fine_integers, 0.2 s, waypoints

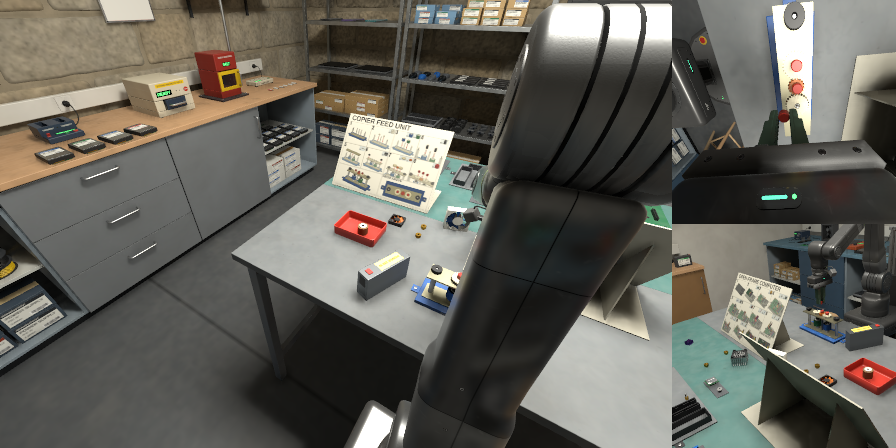R 443 -17 144, -1 0 -100, 100 0 -1, 15. Base. Camera -96 46 625, 67 42 -61, 53 -85 0
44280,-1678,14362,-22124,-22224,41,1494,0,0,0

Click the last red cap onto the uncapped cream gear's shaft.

46296,-1747,13217,-22152,-22251,-4,0,11,15,0
